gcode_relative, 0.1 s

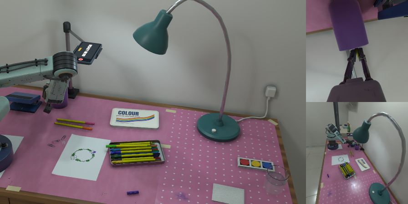R 115 362 108, -24 90 -36, -97 -26 0, 7. Camera 615 -853 879, -8 83 -55, 99 14 7

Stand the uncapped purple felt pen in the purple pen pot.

G91 G1 X0.0 Y0.0 Z0.0 A0.0 B0.0 C0.0 S18.4
